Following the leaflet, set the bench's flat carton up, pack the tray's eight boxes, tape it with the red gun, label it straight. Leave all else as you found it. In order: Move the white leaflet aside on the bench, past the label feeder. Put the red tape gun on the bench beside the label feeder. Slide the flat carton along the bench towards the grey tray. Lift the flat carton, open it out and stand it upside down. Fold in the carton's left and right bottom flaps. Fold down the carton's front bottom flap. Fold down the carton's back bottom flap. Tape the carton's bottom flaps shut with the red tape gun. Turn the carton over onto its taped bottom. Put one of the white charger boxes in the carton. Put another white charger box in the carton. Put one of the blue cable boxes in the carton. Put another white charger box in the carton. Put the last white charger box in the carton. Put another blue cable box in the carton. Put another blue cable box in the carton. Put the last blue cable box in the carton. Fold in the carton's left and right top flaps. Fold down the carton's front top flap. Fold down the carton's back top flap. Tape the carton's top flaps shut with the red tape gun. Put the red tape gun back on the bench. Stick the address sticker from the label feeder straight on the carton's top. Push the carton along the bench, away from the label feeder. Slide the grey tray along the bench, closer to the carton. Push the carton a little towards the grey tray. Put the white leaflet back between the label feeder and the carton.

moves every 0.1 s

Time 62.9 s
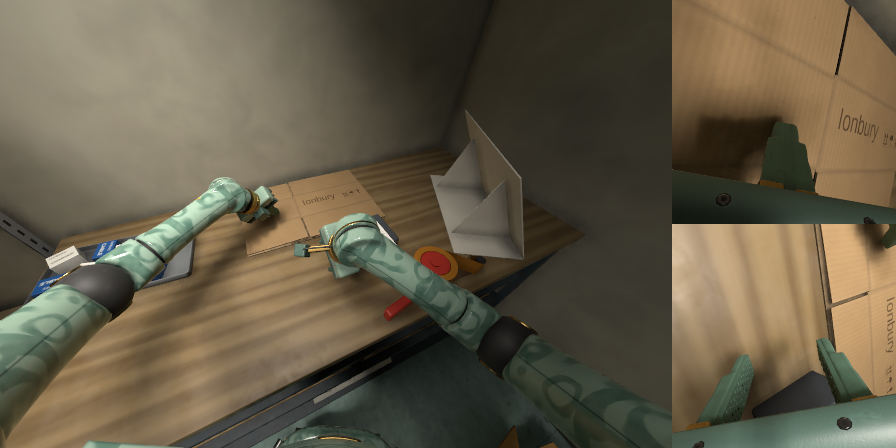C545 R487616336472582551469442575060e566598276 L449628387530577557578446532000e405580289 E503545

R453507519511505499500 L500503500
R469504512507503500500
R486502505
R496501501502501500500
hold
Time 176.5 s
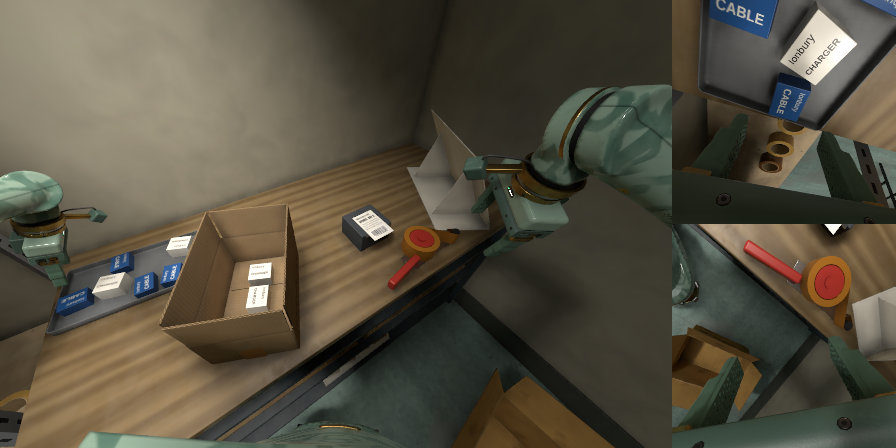C545 R565576320501596526505474596080e621553270 L333618322471593477561500421065e369543268 E503545

L497514495500502500500
L494526490500503500500
L491535487500503500500
L489537487500503500500
L491532490
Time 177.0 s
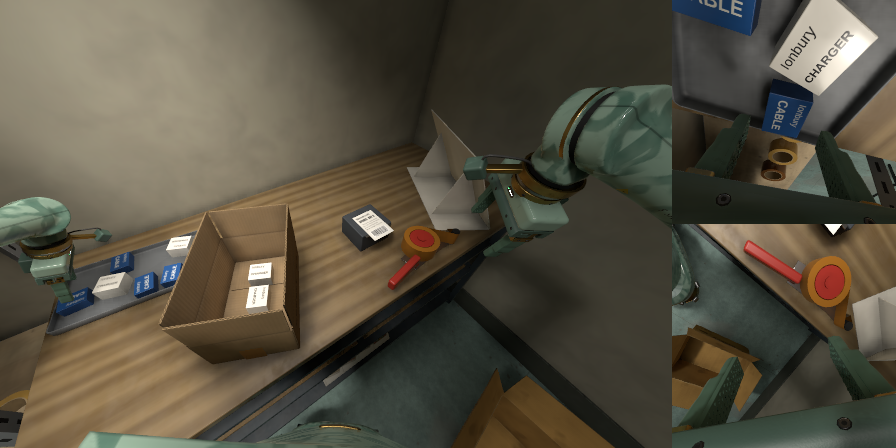C545 R565576320501596526505474596080e621553270 L330632317470593478558499419062e369549268 E503545

L492526493501501501500
L494519496
L495513497
L498506498
hold
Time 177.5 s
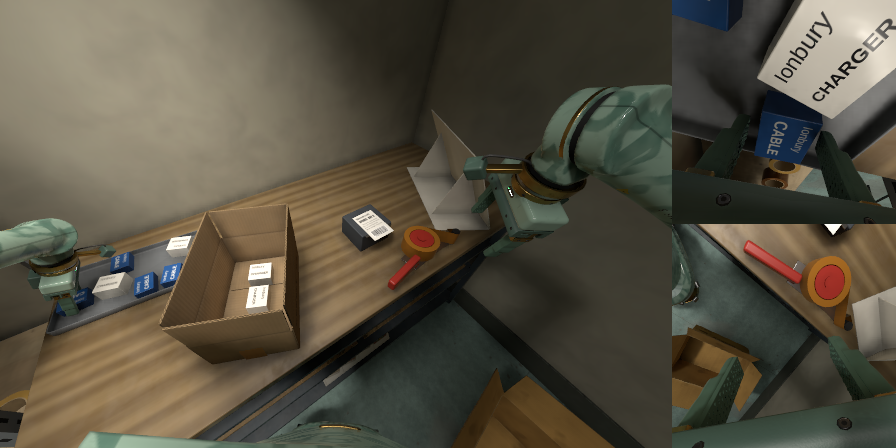C545 R565576320501596526505474596080e621553270 L327641314469593478557500418062e371554269 E503545

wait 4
L500499500
hold
hold
L500500500500500500460
L500500500500500500460
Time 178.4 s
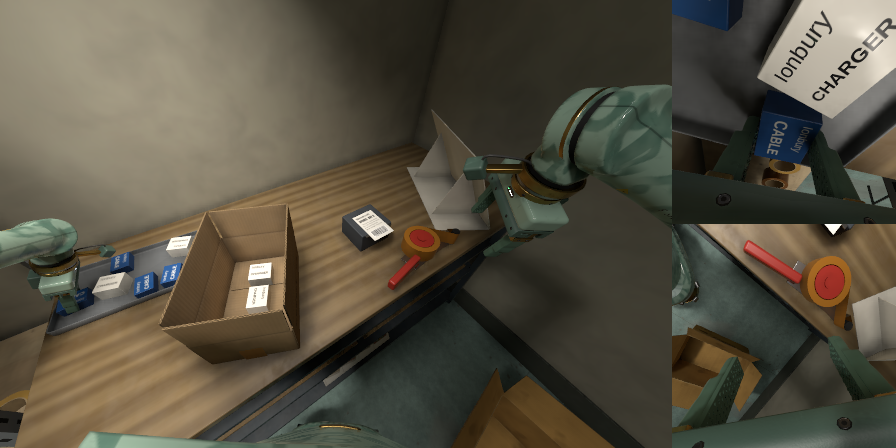C545 R565576320501596526505474596080e621553270 L327641314469593479557500418045e371554269 E503545

L500499500500500500460
L500499500500500500490
L500499500500500500490
L500493499500500500490
L500482499
L505467503e492481491
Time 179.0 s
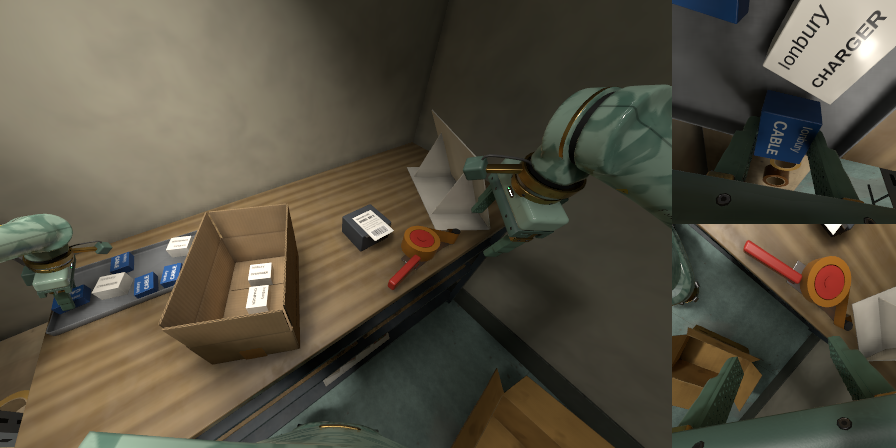C545 R565576320501596526505474596080e621553270 L327636314469593479557500418044e370552268 E503545

L514454508500500499500e492475490
L526448512500504498500
L538449514499510497500
L547453513499518496500
L552458510499524495500
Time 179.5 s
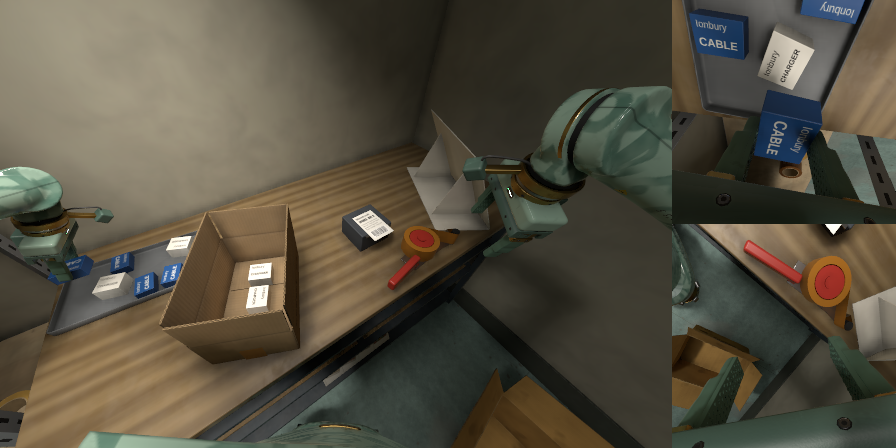C545 R565577320501597526505474596080e621553270 L345611321469594485540499408044e365541260 E503545

L555460507500528494500
L557462507500529493500
L559463507500530494500
L560464508500531495500
L560466508500532496500
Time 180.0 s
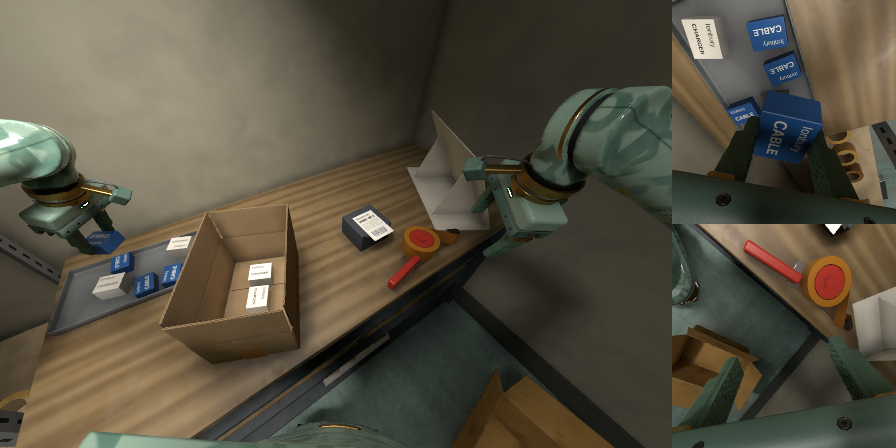C545 R565577320501597526505474596080e621553270 L375591325475597502487498401044e364537256 E503545

L561468508501532496500
L561471507502533497500e506488515
L561474507502533499500e509487517
L561479507503532500500e511488521
L561484508503532501500e512492524
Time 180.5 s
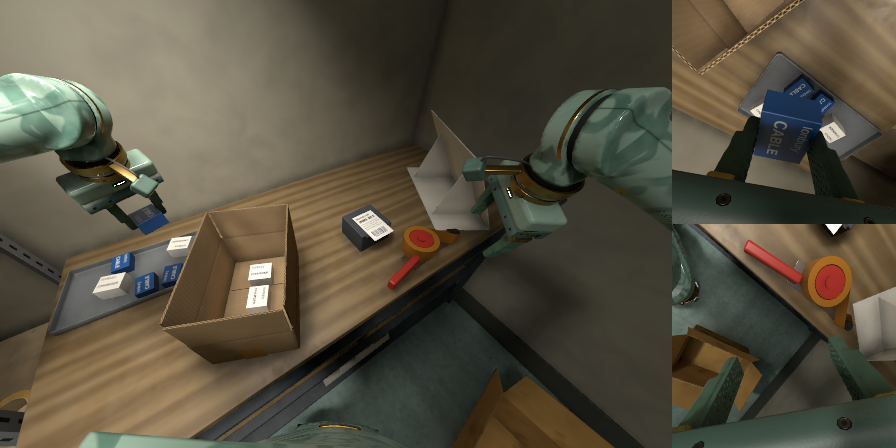C545 R565577320501596526505474596080e621553270 L406578330482597518435502424044e367531264 E503545

L561489508504532501500e515493526
L561494508504532502500e518492528
L560504507505531503500
L560515507506531504500
L551532507505527504500
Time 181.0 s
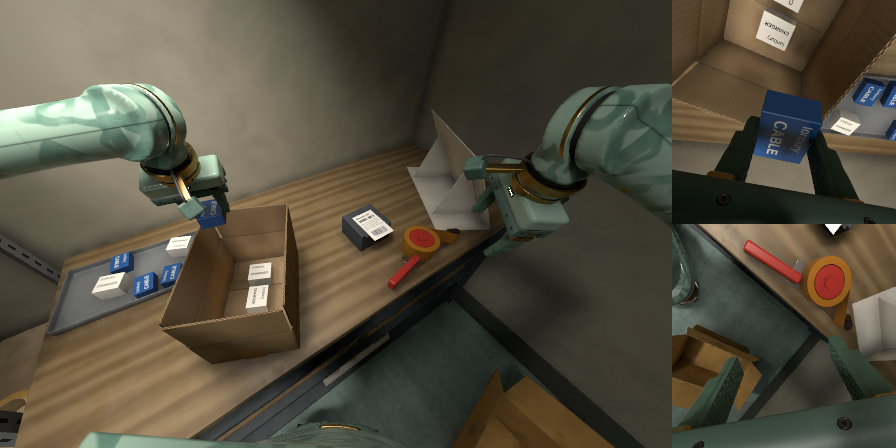C545 R565576320501596526505474596080e621553270 L437580334491594534404501472044e377529279 E503545

L537549505503519502500
L522561502502511501500
L509566500502505500500
L502568499
L500568499
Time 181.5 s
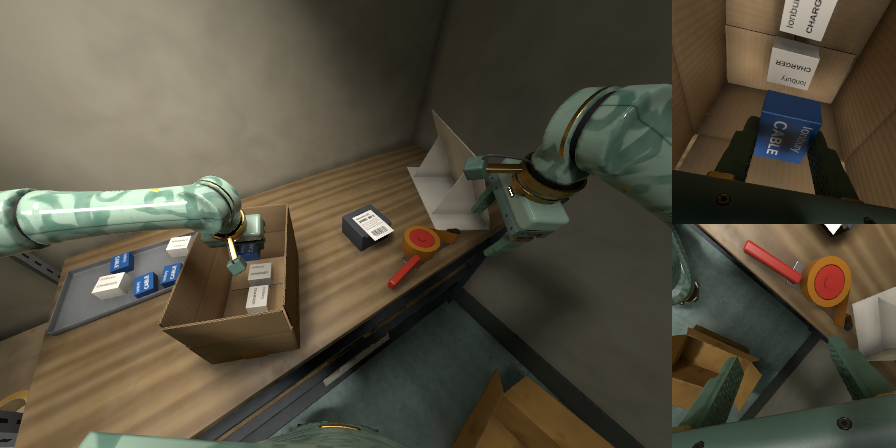C545 R565576320501596526505474596080e621553270 L445612335494593537401500485044e383546286 E503545

L500558499
L500541499
L499527499
L499518499
L500510499
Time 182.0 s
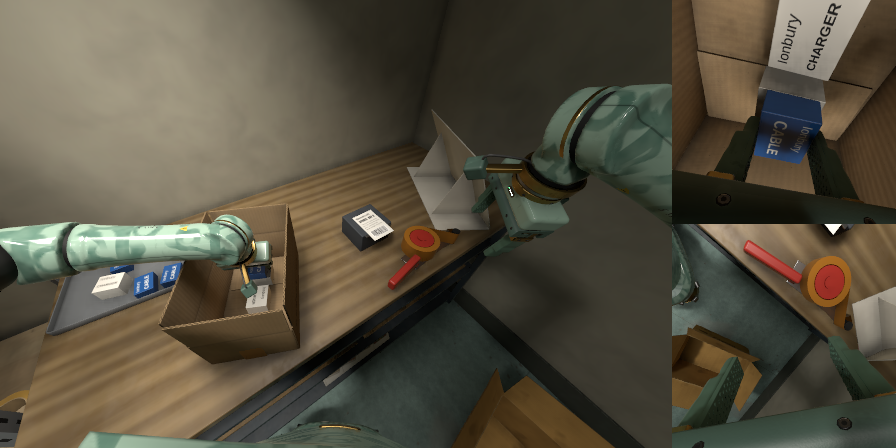C545 R565576320501596526505474596080e621553270 L445629335495593537401500485044e385556286 E503545

hold
hold
L500500499500500500524
hold
hold
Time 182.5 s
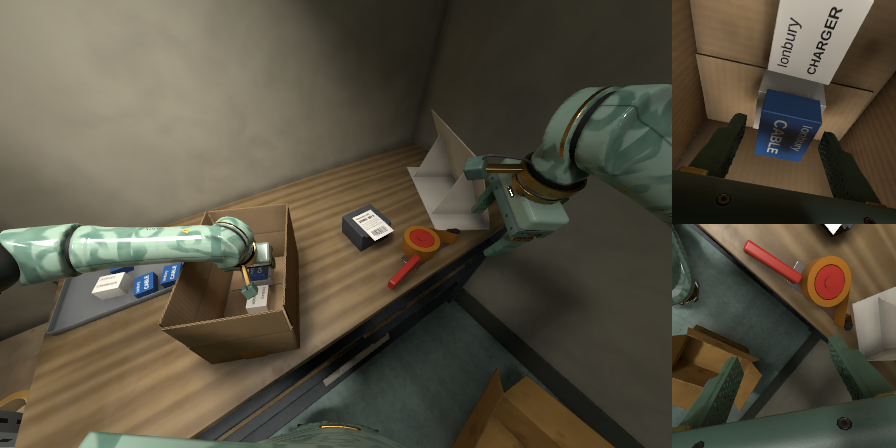C545 R565576320501596526505474596080e621553270 L445630335495593537401500485068e385557286 E503545

hold
L500499500
L500493500
L500484500
L500468499
L500451499
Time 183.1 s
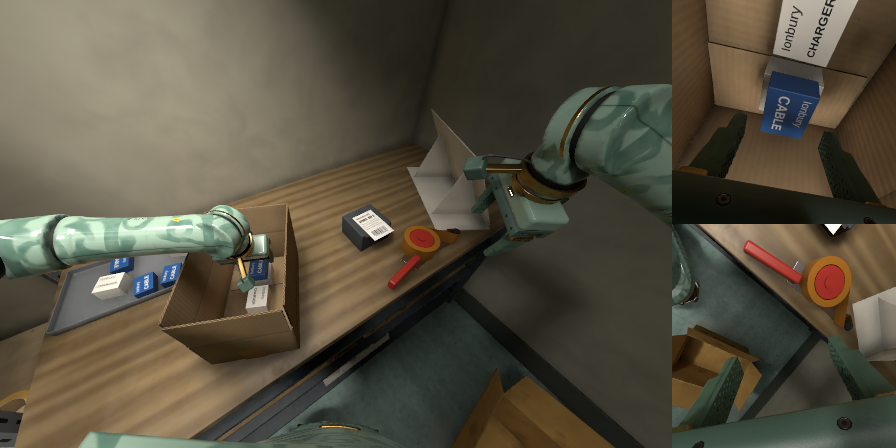C545 R565576320501596526505474596080e621553270 L445621335495593537401500485068e384554286 E503545

L500440499
L500435500e496464500
L497435499499499500500e495463497
L493435499499497499500e495465494
L481442497498492496500
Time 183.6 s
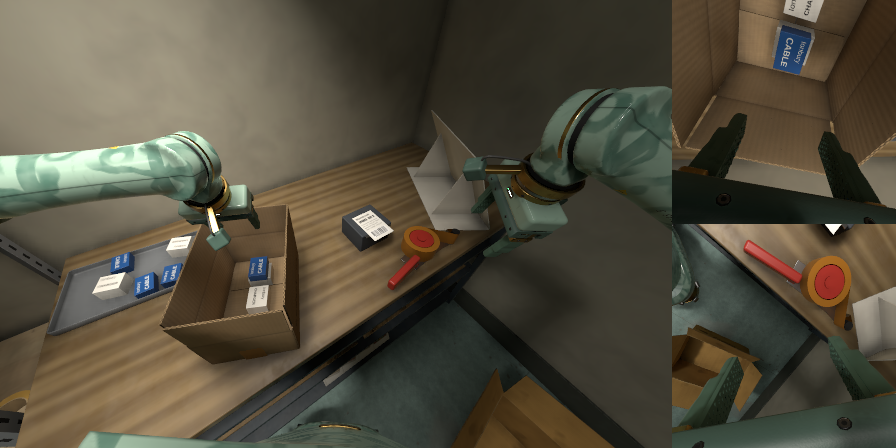C545 R565577320501597526505474596080e621553270 L443588335495593537402502483068e381537285 E503545

L465450496496485493500
L450466495495479490500
L441483495495475489500
L437497495494472488500
L437505495494472489500
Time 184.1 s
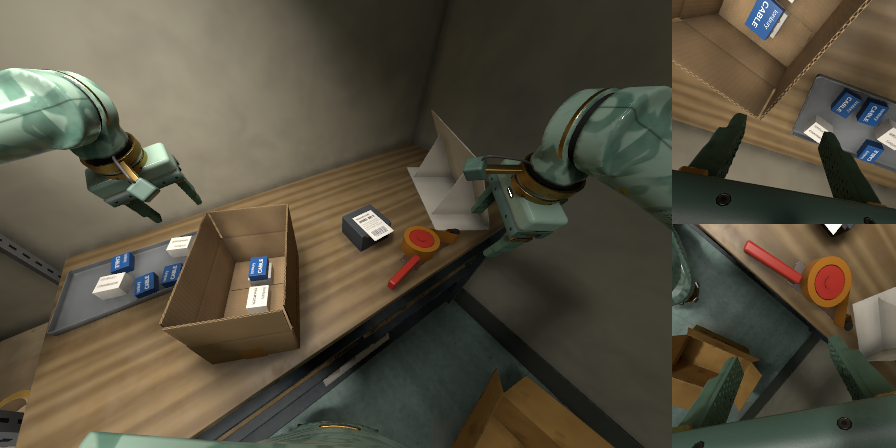C545 R565577320501596526505474596080e621554270 L419576333499596529416515448068e368533266 E503545

L438511494494472489500
L439516494494472490500
L440521494494471491500
L441525494493472492500
L442527495493472492500
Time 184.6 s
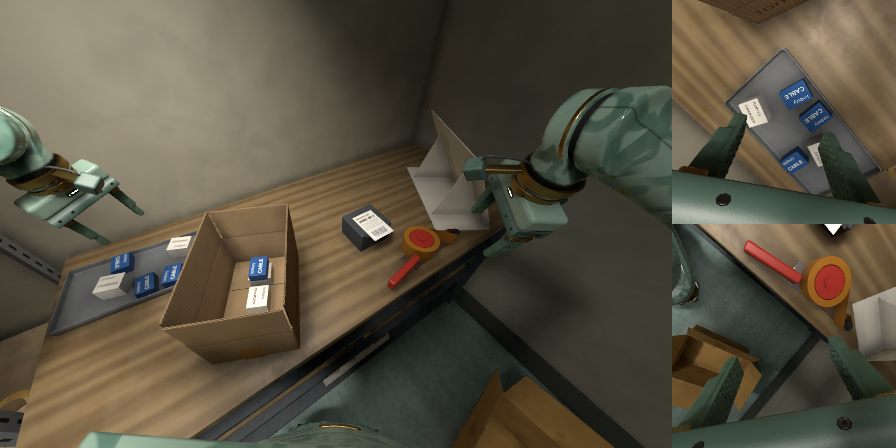C545 R565577320501596526505474596080e621553270 L387586330505598518457518412068e362538251 E503545

L443530495493473493500
L444532495493474494500
L445534495493475495500
L446535496493474495500
L447536496493475496500
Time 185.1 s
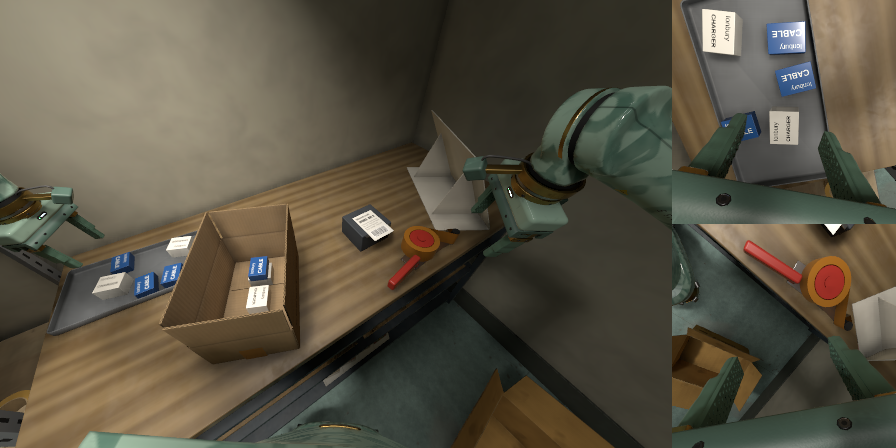C545 R565577320501596526505474596080e621553270 L354605327512599508510506401068e362541251 E503545

L454532496494478497500e506504523
L465524497496483498500
L479513499498490499500
L491506499
hold
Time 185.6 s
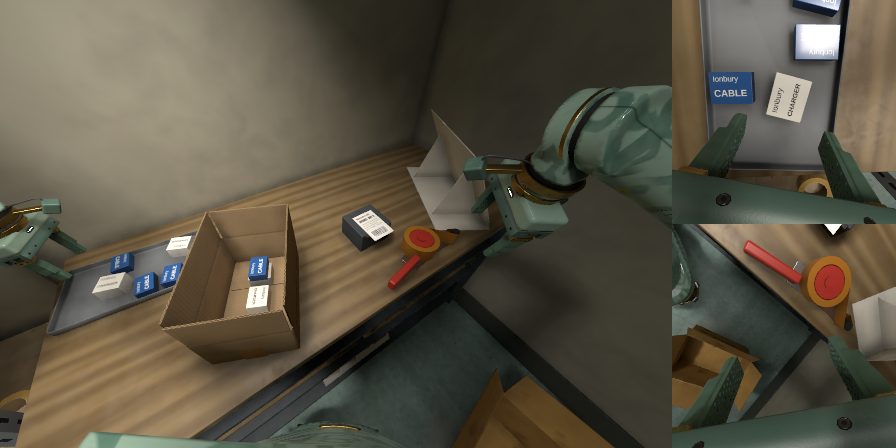C545 R565577320501596526505474596080e621553270 L341614325514599504531500405068e365543260 E503545

hold
L501502500
L503513500500501500500
L506526499500503500500
L507536499500504500500
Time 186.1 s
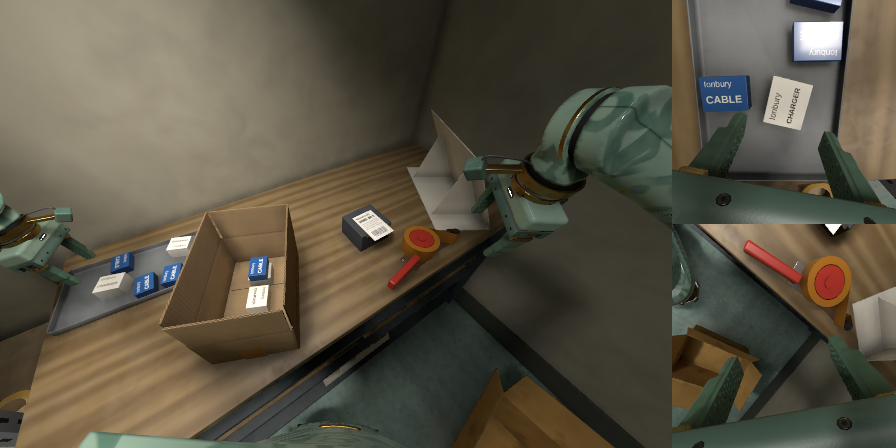C545 R565577320501596526505474596080e621553270 L343621325514599504528500404068e365545261 E503545

L508539499500504501500
L506536500
L505529501
L503521500
L502514500
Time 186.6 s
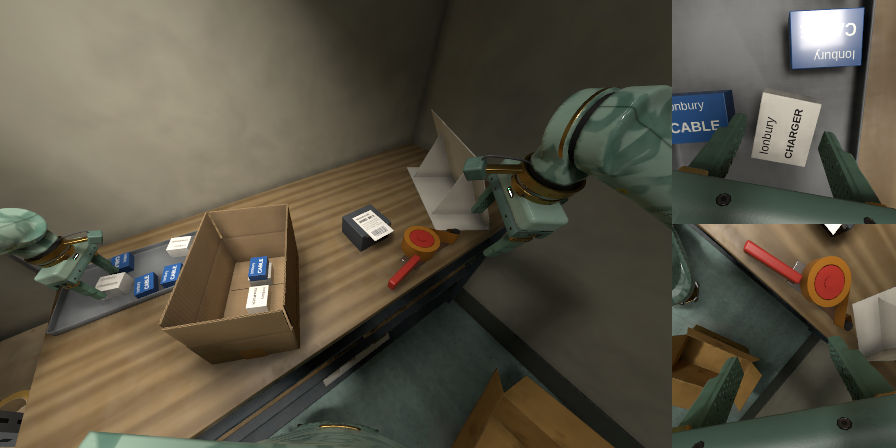C545 R565577320501596526505474596080e621553270 L345637325513599503525500403068e368551265 E503545

L501507500
hold
hold
hold
L500499499500500500460
L500499499500500500460
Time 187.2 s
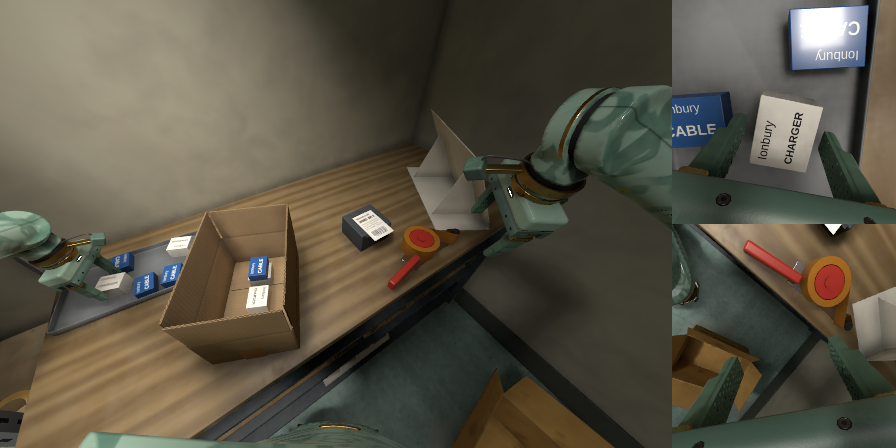C545 R565577320501596526505474596080e621553270 L345638325513599503525500403054e369552266 E503545

L500499500500500500460
L500500500500500500490
L500494500500500500490
L500483500500500500490
L498467499
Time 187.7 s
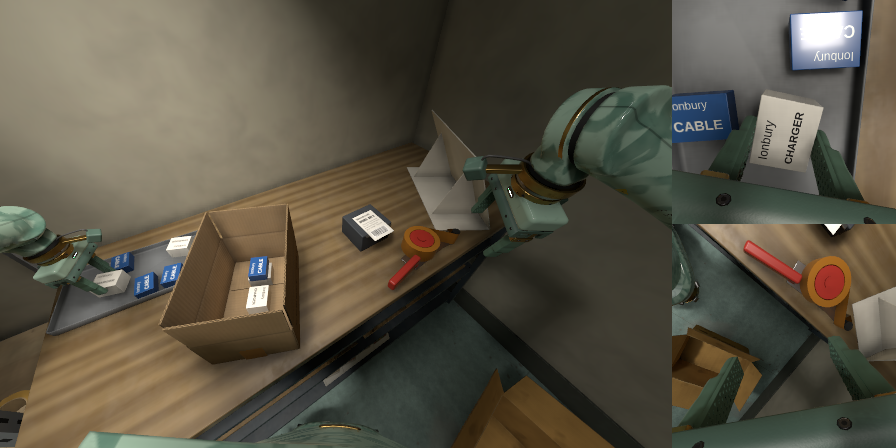C545 R565577320501596526505474596080e621553270 L345634325513599503525500403049e368551264 E503545

L495452497
L502443494500504500500
L516443491500510500500
L533448488500517500500
L546456486499522501500
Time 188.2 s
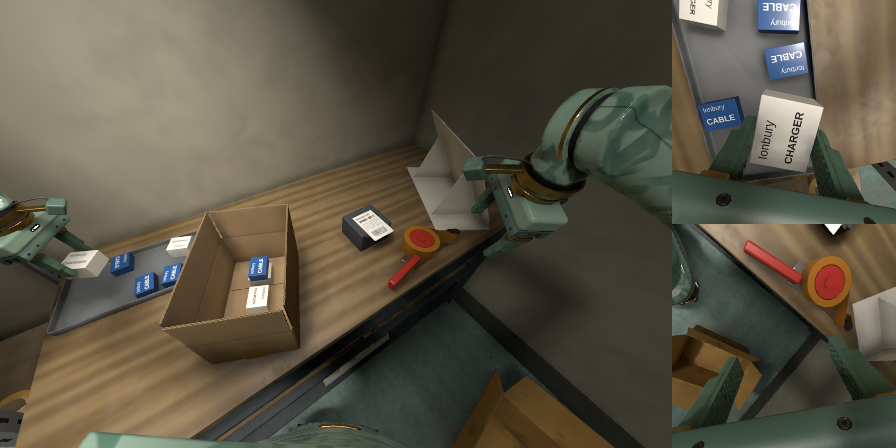C545 R565577320501596526505474596080e621553270 L353606322512599502508501400049e362542252 E503545

L554462486499524501500
L557464486499525501500
L558466485499526501500
L559468484499527500500
L560469484499527500500
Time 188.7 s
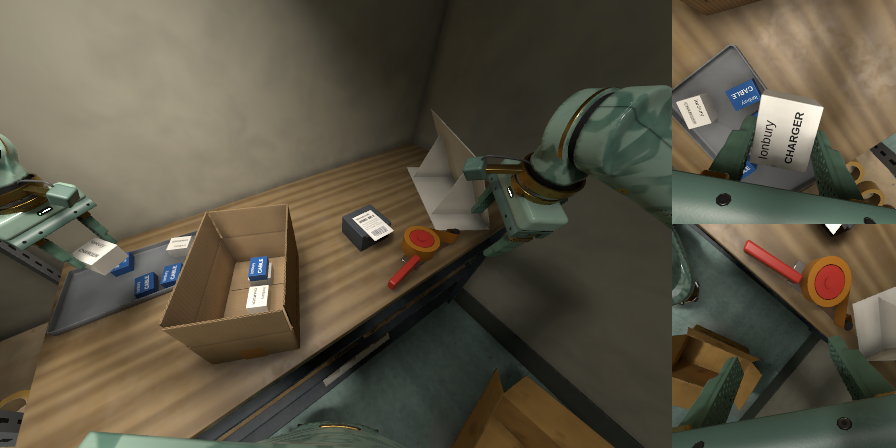C545 R565577320501596526505474596080e621553270 L383588314509600497463501407049e361539245 E503545

L561471484499527500500
Re500500500 L562475484499527500500e505490519
L564479484498528499500
L565482483498529499500
L566488482498529499500
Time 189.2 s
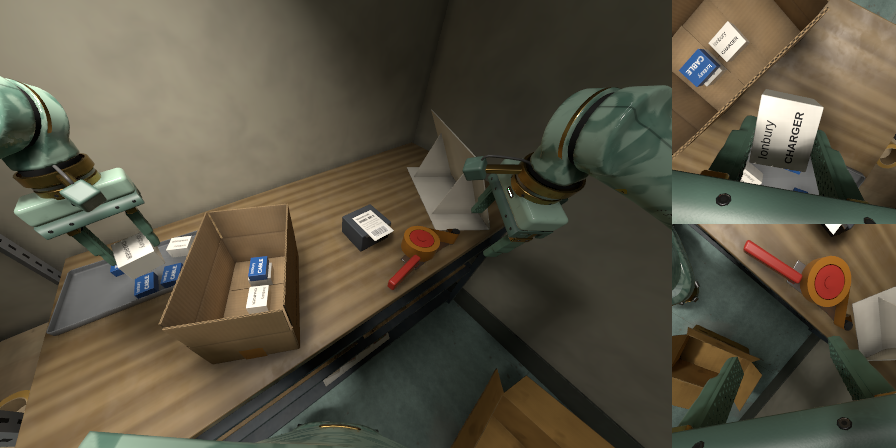C545 R565577320501596526505474596080e621553270 L416577306505600492423499437049e364535256 E503545

L566494483498529499500
L566501483497530498500
L562514484497528498500
L555531485498524498500
L541547489499517498500
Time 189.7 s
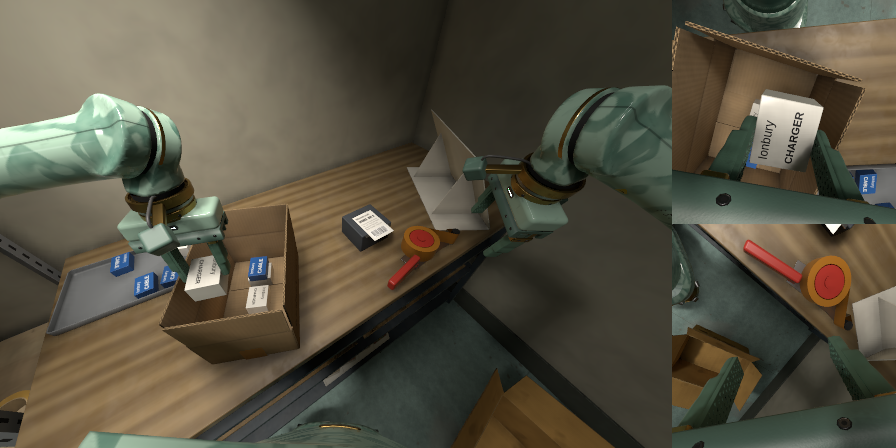C545 R565577320501596526505474596080e621553270 L444582299502599487403499476049e376533279 E503545

L524559493499510498500e515531519
L510565497499505499500
L503568498
L501568499
L500567499
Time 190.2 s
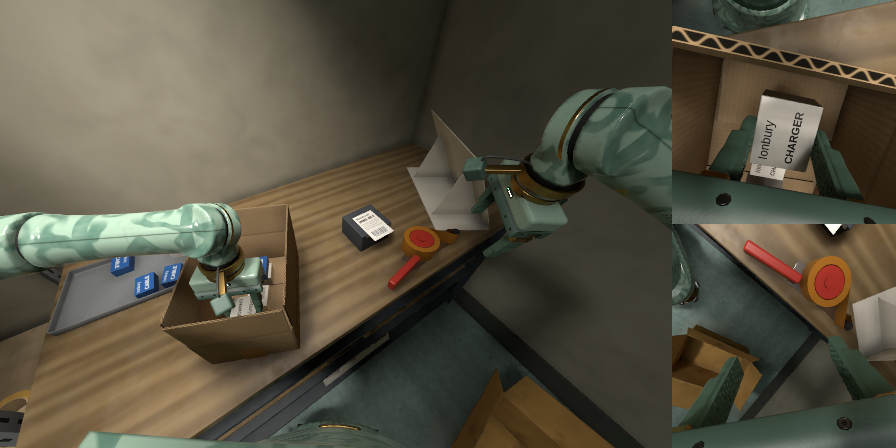C545 R565577320501596526505474596080e621554270 L451620297501599485401499486049e381552284 E503545

L500557499
L500542498
L500528498
L500518499
L501510499
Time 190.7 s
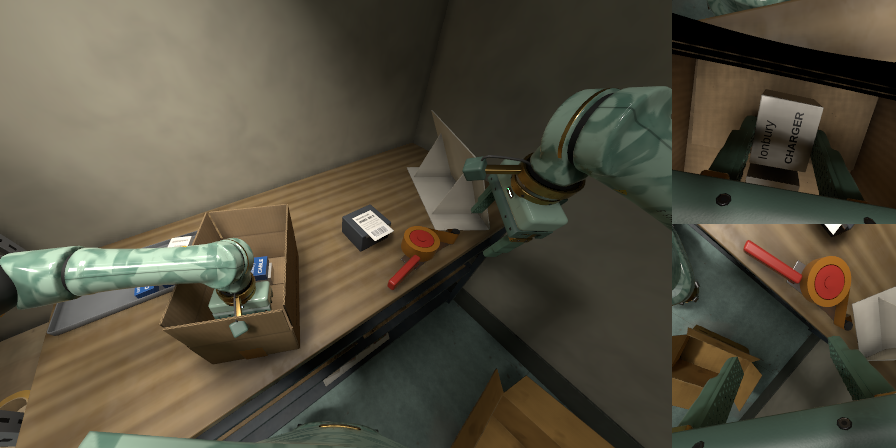C545 R565577320501596526505474596080e621554270 L451637297502599486401500486049e383563282 E503545

L500504500
hold
hold
L500501499501500500529
hold
